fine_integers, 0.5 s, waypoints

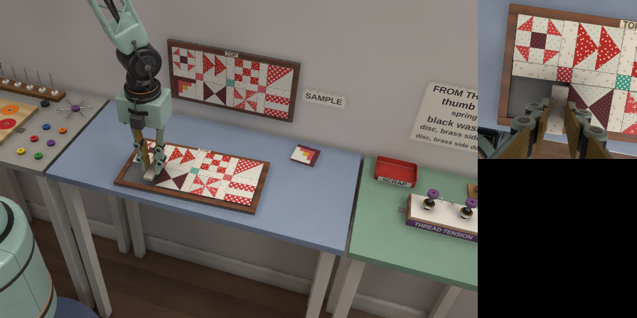R 386 -309 66, 0 0 -100, 6 -100 0, 24. Base. Camera -482 -810 972, 72 20 -67, 30 -95 3
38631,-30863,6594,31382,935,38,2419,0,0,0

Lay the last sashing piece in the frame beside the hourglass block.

39116,-31113,4448,31382,931,32,1863,-3,-9,0
